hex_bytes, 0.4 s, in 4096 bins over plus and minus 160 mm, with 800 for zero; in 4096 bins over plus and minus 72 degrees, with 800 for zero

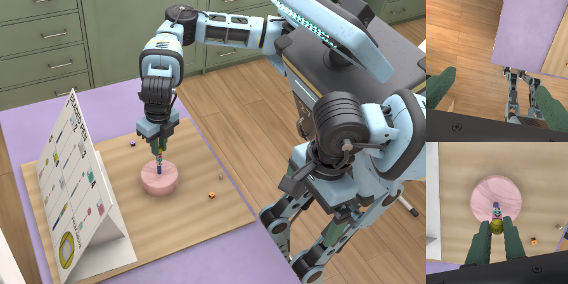R -94 953 905, 0 100 -1, 69 1 72, 18. L 206 653 484, 0 100 0, -44 0 90, 110. Base. Camera 1109, 4 71 70, 100 -6 0

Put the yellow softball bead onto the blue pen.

7FF80081380A809800AD0800800800800800800000800800800
